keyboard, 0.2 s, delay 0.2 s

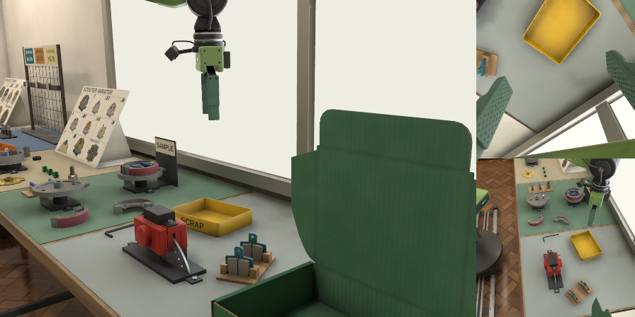R -64 128 1087, 0 100 0, -18 0 98, 104. Base. Camera 395, 0 21 98, 100 2 0

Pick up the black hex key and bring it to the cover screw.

B -22 32 -5.0
